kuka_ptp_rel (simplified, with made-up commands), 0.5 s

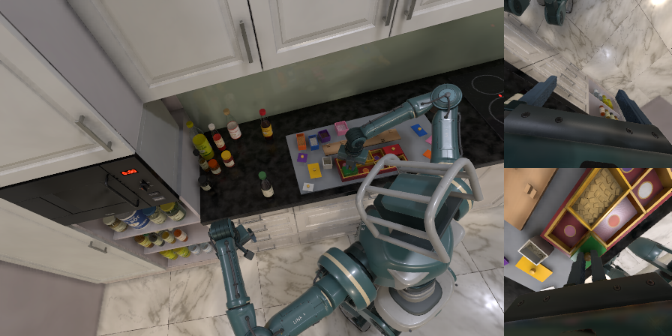R joints -50 138 54 122 113 -70 -52, 370 -170 76, -1 0 -100, -88 -48 0, 12. L joints 5 111 14 108 117 -101 23, 336 421 205, 0 0 -100, 0 100 0, 110. Torso joints 269. Base. Camera -18 378 1118, 55 -17 -82, -57 -80 -21

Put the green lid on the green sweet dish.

R: PTP_REL {A1 -0.43, A2 0.52, A3 -0.19, A4 0.09, A5 -0.39, A6 0.66, A7 0.52}
R: GRIP(0.0)
